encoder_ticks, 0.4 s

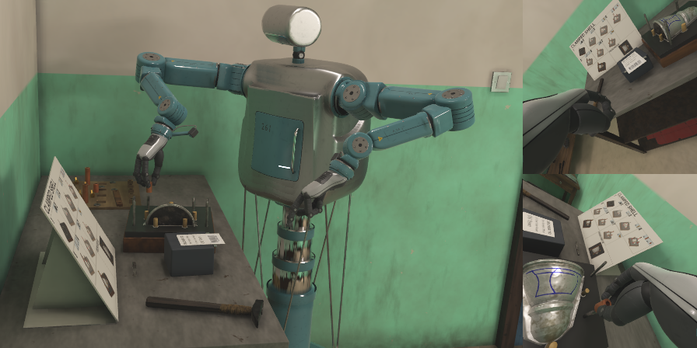R joints 103 42 -113 115 48 -60 82, 501 -150 995, 0 0 -100, 99 13 0, 10, tips 16 34 124, 22 59 125, 4 58 125. L joints 33 97 -49 131 60 -37 33, 379 359 988, 0 0 -100, -95 30 0, 0, tips 33 -78 95, 29 -110 121, 5 -40 64. Torso joints 359. Base. Camera 1661 1331 1535, -72 -65 -26, -68 73 6
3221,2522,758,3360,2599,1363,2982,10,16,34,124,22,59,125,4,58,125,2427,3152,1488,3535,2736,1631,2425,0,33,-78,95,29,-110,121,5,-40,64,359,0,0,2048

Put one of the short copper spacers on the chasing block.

3214,2524,756,3357,2592,1368,2982,0,17,42,122,21,52,123,4,56,124,2427,3152,1488,3535,2736,1631,2425,0,33,-78,95,29,-110,121,5,-40,64,359,0,0,2048
